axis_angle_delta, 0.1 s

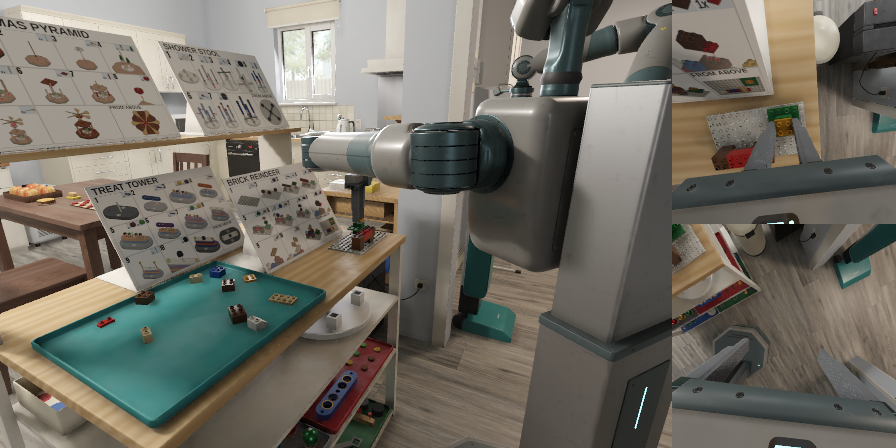R 459 -389 305, 0 0 -100, 0 -100 0, 128. L 739 38 70, 0 -1 -100, 60 -80 1, 31. Base. Camera -431 671 458, 87 -40 -30, -42 -91 -1

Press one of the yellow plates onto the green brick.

right position: 0.1 0.0 0.0; rotation: -0.99 0.08 -0.07 0.1
left position: 0.0 0.0 -1.6; rotation: 0.94 0.33 0.05 0.3; gripper: 2.1
base: 0.0 0.0 0.0
